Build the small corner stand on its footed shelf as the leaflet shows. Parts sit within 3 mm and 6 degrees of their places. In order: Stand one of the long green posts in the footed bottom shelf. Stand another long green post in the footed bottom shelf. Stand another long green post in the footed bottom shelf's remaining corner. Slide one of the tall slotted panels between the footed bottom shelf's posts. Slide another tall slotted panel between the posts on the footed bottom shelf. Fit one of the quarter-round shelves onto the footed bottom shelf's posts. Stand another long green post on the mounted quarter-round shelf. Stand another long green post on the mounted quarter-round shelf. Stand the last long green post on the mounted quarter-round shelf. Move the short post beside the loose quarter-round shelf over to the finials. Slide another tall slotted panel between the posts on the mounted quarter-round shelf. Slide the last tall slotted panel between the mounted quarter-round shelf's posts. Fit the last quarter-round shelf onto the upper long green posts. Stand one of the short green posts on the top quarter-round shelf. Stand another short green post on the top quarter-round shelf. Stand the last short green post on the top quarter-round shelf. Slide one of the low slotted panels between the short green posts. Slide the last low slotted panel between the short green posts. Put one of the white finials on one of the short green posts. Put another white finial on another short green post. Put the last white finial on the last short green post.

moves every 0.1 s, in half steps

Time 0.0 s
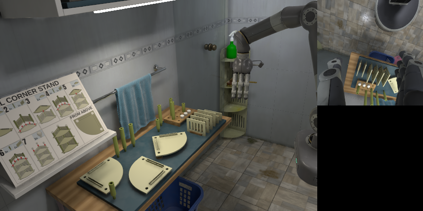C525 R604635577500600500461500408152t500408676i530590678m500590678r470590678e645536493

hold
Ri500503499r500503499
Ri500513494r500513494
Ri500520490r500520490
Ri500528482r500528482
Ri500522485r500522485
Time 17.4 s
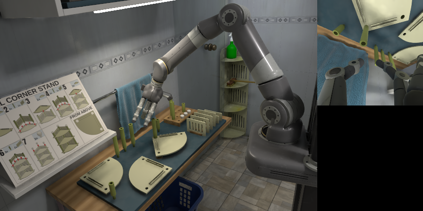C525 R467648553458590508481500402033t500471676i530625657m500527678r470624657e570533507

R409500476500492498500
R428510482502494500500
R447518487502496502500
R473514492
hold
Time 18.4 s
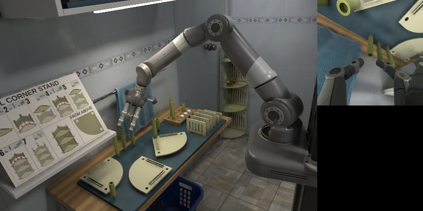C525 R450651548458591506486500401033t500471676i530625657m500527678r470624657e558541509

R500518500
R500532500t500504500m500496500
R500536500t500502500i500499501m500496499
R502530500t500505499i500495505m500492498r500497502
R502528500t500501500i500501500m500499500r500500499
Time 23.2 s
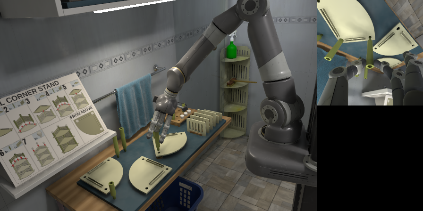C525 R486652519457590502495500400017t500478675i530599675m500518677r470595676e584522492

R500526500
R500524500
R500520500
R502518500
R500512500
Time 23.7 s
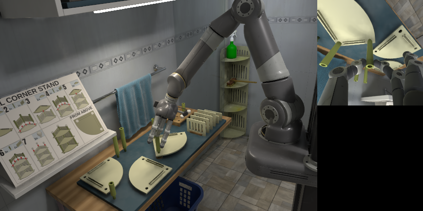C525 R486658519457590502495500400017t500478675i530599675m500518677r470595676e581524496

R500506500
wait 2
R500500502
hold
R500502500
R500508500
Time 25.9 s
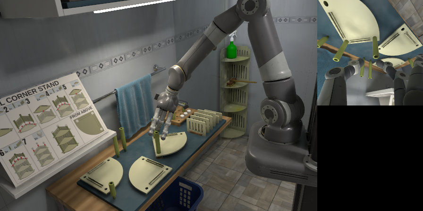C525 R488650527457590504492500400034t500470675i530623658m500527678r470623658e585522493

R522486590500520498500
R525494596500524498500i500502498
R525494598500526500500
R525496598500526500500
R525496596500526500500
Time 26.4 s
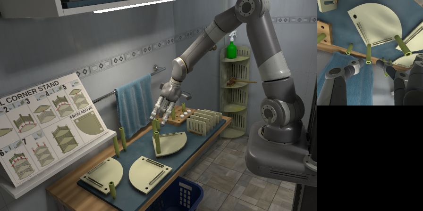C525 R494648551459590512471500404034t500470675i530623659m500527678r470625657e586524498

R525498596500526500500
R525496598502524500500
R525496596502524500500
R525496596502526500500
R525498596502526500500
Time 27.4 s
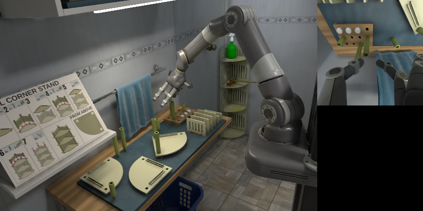C525 R508649605468591528433499426034t500470675i530623659m500527678r470625657e580535516

R508512527
R505504508502502500500
hold
hold
hold
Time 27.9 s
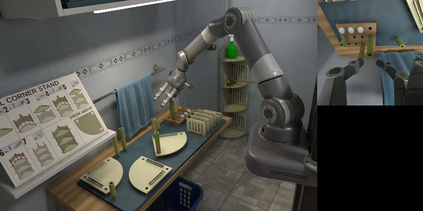C525 R509650607469591529432500427034t500470675i530623659m500527678r470625657e580537518

R500502500
R498516500
R498532500t500503500i500502498m500497500
R500536500t500504500m500496500
R500530500
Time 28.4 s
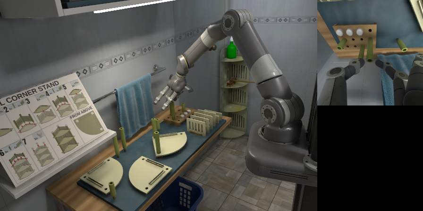C525 R508656607469591529432500427029t500473675i530622659m500525678r470625657e579539520

R500526500t500502500i500502498m500497500r500499501
R500524500r500500501
R500514500t500501500m500497500r500499501
Ri500503497m500500501r500500499
Rt500502500i500503497m500497499r500499501
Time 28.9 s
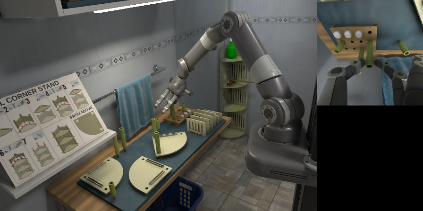C525 R508661607469590529432500427024t500475675i530621660m500522678r470622660e578541522

Rm500498500r500502498
Rt500504501m500495500
Ri500504496
Rt500504500m500496500
Rt500501499m500497499
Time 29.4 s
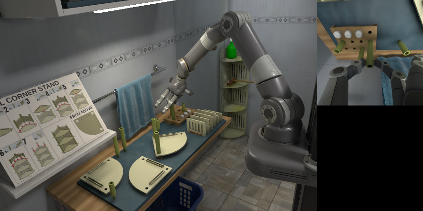C525 R508660607469590529432500427019t500477676i530620661m500519678r470622660e578541522

Rt500504498i500502499m500493497r500500499
Rt500507497i500497502m500488495r500496503
Ri500493505m500489496r500493506
R500498500t500508497i500492506m500489496r500494505
R500486500i500492506r500495503
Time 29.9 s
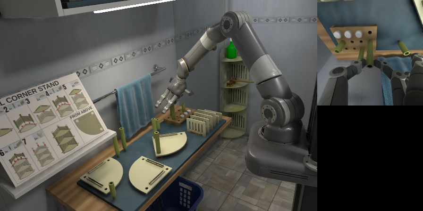C525 R508660607469591529432500427017t500478675i530614666m500518677r470613667e578541522

R500472500t500507498i500492505r500496503
R500464500i500492505r500497502
R500466500i500492505
R500480500i500492505
hold
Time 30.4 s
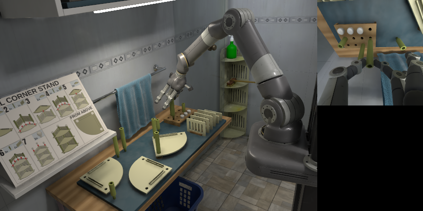C525 R508653607469590529432500427017t500478675i530603673m500518677r470608670e579538519

Ri500496502r500499501
hold
R502498496
R506486477500498500500i500498501m500491497r500500499
R510474453500496500500t500506498
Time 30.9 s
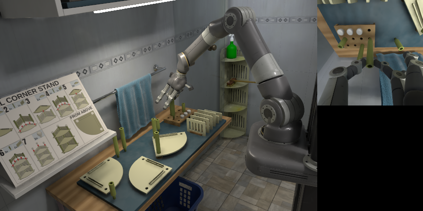C525 R509651604468590529433500426017t500478675i530598675m500518677r470605672e580536518

R515472426500492500500i500498501
R516480410500488500500m500492497
R518486406498488500500i500499500
R520488406498488500500i500499500
R520492404498488500500t500505498i500499500
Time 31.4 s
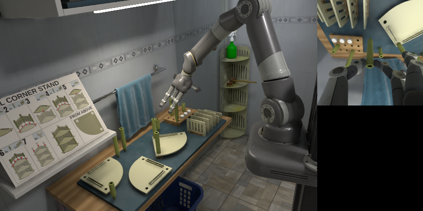C525 R513647582465590526440500420017t500478675i530596676m500518677r470602674e588526503

R520496406498490500500i500498501
R516502414498490500500
R514510428498492500500
R508512459
R503508484
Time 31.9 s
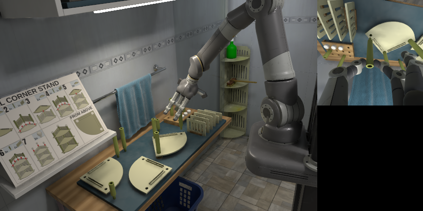C525 R517648562463590523446499416017t500478675i530595677m500518677r470602674e594520491

R500504498
hold
hold
hold
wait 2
R500506498
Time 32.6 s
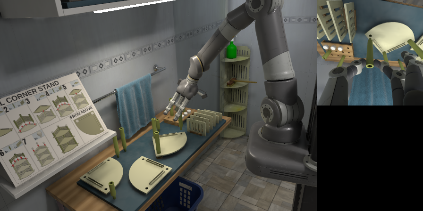C525 R517648561463590523446499416017t500478675i530594677m500518677r470602674e594520492

R500514498
R500522500
R500528500
R500526500
R500524498
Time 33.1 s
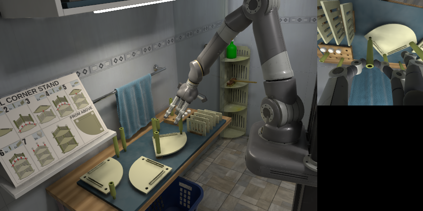C525 R517653561463590522446499416017t500478675i530594677m500518677r470602674e592522496

R500520500
R500518500
R500514500
R502508500
hold
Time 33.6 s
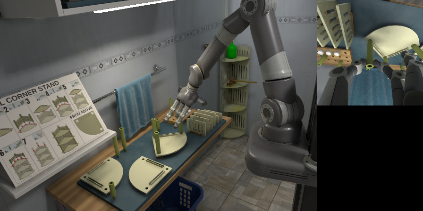C525 R517658561463590522446499416017t500478675i530594677m500518677r470602674e591523499

R500500500
hold
hold
R500508500
R500516500t500504499m500494499r500505497
R500514500t500501500m500498500r500502499
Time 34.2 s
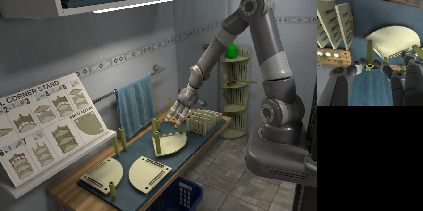C525 R517660561463590523446499416017t500478675i530594677m500518678r470602674e590524500

Rt500499500m500501500r500501500
Rt500498500m500502500
Rt500496500m500503500
Rt500495500m500504500r500498501
R500500500t500495500i500515492m500507500r500511493
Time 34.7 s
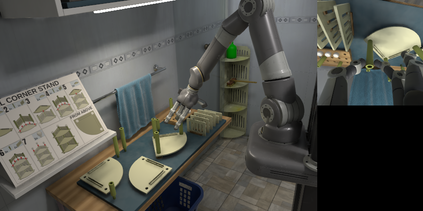C525 R517661561463590522446499416024t500474676i530594677m500521678r470602674e590524501

Ri500520488r500516489
Ri500521487r500516489
R500498500t500502500i500519486m500497500r500514488
R500482500t500505500m500495500
R500462500e507486467
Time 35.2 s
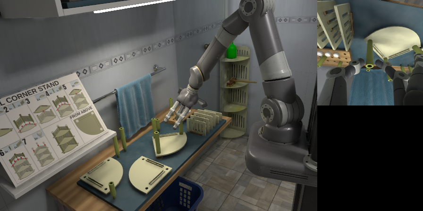C525 R517660561463590522446499416030t500472676i530620661m500525678r470620661e591524500

R512454505t500504500m500495500e513484461
R527456510500502498500t500504500m500496500e519484464
R552476519497506494500t500501500m500499500
R573502528495508492500t500504499i500498502m500495498r500498502
R577530529495508492500t500499500i500501500m500499500r500501500
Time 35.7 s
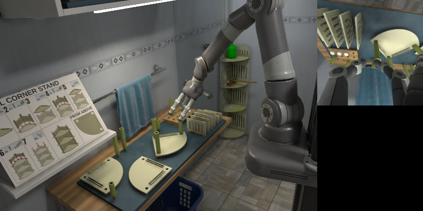C525 R528652565467592523443500418018t500477675i530624657m500519678r470624657e595521493

R569548528495508492500t500503500i500498501m500495499r500498502
R546554518495506492500t500504499i500495504m500493498r500493506
R523552508497506494500t500500501i500499500m500501501r500500499
R508534501t500501500i500505496m500500501r500502498
Rt500500501i500506495m500504502
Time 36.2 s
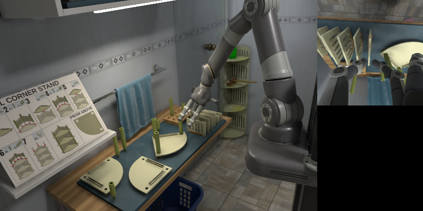C525 R539664569473594521439500421013t500479676i530618663m500516677r470622659e594524502

hold
Ri500505496m500502500
R500502500
R500516502
R500536502
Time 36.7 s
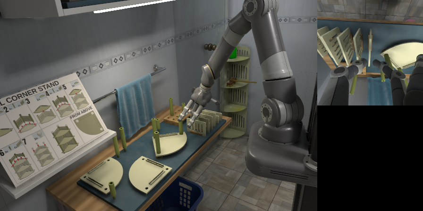C525 R539666569473594521438500421015t500480676i530624657m500518678r470624657e594525503

R500542500
R500536500
R500522498
hold
hold
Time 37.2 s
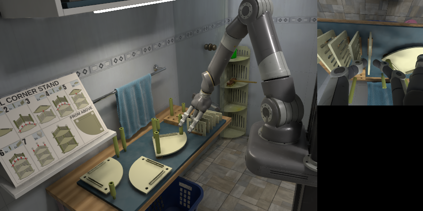C525 R539674569473594521438500421015t500480676i530625657m500518678r470624657e592528509

Rt500503500m500498500
Rt500505500m500495500
Rt500505500
Rt500505500m500495500
Rt500505500m500495500
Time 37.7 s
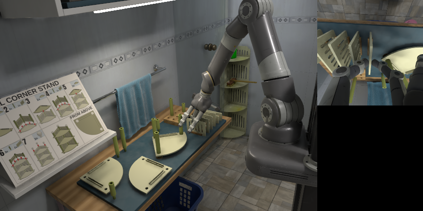C525 R539673569473594521438500421005t500485676i530625657m500513678r470624657e592528509

Rt500505500m500495500
Rt500503499i500499500m500496499
Rt500509496i500496503m500486493r500496504
Rt500515492i500493506m500475487r500493506
Rt500518490i500492506m500472484r500493506
Rt500519491i500492506m500472485r500492506
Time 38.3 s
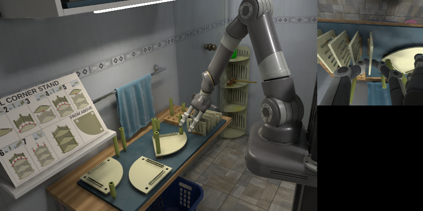C525 R539673569473594521438500421000t500488676i530620661m500511678r470620661e592528509

R500490500i500492506r500492506
R502478500i500492505r500492506
R502470500i500492505r500492505
R500470500i500492505r500492505
R498480502i500492505r500492505
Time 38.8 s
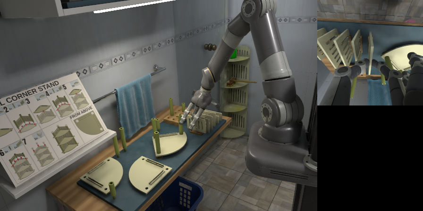C525 R539668569473594522438500421000t500488675i530607670m500511677r470607670e594525505

Ri500492505r500492505
Ri500491504r500493504
R500500500
R500498500
R500474500500494500500
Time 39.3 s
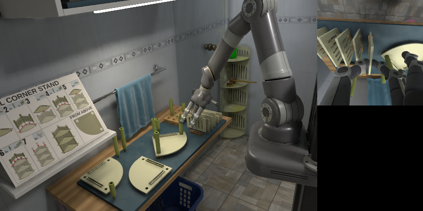C525 R539667569473594521438500421000t500488675i530595675m500511677r470599675e594525504

R498444500498488500500
R494424503498480500500
R487418507498470502500
R469426515496466502500
R450444521496464500500
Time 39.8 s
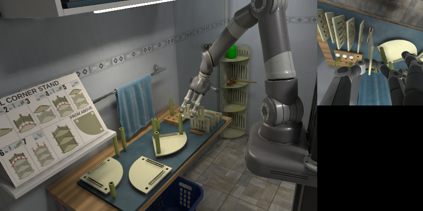C525 R536648571468594514457499410000t500488675i530595675m500511677r470598675e600521497

R432480526496464500500
R422516527496464500500
R422536521496466502500e469544579
R422542509498466502500
R423542493498466502500
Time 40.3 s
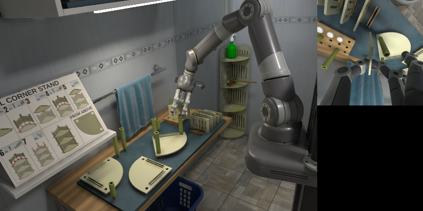C525 R515652576466594499490495401000t500488675i530595675m500511677r470598675e593531515

R426538479498466500500e477546558
R433530466498472500500e482536542
R442522455500478502500
R461514463500488502500
R484508481500496500500
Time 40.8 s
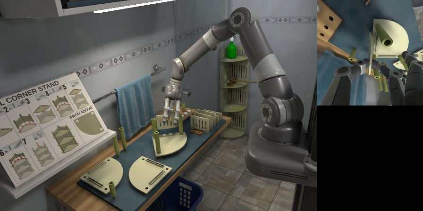C525 R499659567467594490513494401000t500488675i530595675m500511677r470598675e587540524

hold
hold
R500498500
hold
hold
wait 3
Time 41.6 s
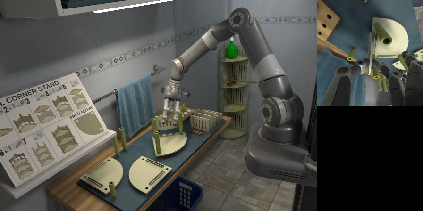C525 R498660566467594489514494401000t500488675i530595675m500511677r470598675e586540524

R501500488
R504500478
R504498474
R504500476
R502504482
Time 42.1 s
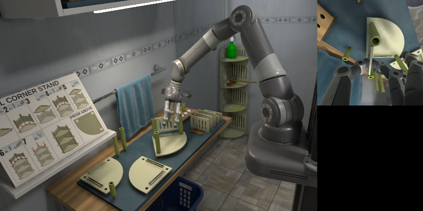C525 R499660561467594490514494401000t500488675i530595675m500511677r470598675e587537522

R501508490
R500516496
R500522498
R500522500
R502520500
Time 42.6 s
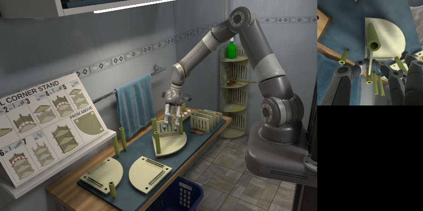C525 R499665560467594489514494401000t500488675i530595675m500511677r470598675e586539523

R502516500
R500512500500500502500
hold
R500502500
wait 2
R500500500
hold
Rt500513494i500499501m500478489r500499500
Rt500505498i500500501m500492497
Rt500499500i500500499m500501500r500501500
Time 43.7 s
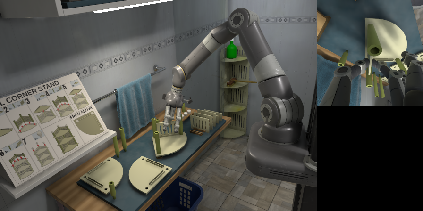C525 R499667560467594489514494401001t500488675i530595676m500512678r470597675e586540525

Rt500498500i500500499m500502500r500501500
Rt500497500m500503500
Rt500496500i500501500m500503500
Rt500494500i500515493m500505500r500512492
Ri500517491m500503500r500519488
Ri500520488m500502500r500520487
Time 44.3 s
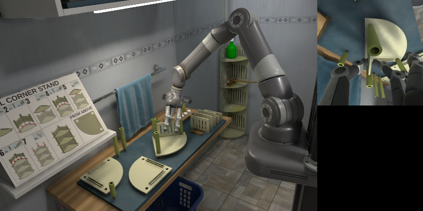C525 R499667560467594489514494401013t500481676i530606670m500517678r470608670e586540525

Ri500516488r500515489
Ri500511492r500508493
Ri500508494r500505496
Rr500505496
hold
